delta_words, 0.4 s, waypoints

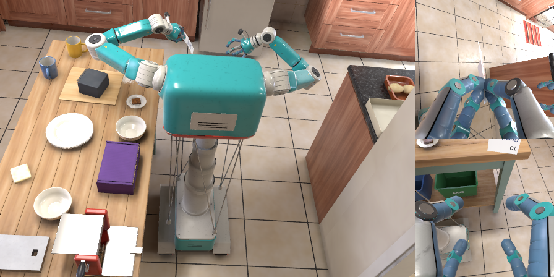R 253 1229 1628, -76 65 8, 53 54 66, 69, tips 0 -42 123, 41 0 123, 0 41 123, -42 0 123. L -3 1197 1688, 57 63 52, 36 -77 53, 0, tips 0 6 122, 8 0 123, 0 -7 122, -7 0 123. Base. Camera 2329, 8 76 64, 99 -11 0

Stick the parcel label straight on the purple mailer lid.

R right 0 tipaway 0 open 1t500500500i500500500m500500500r500500500 L right 51 up 11 away 9 tipaway 3 tipright 1t500494497i490502495m499509495r511500493 B500500500
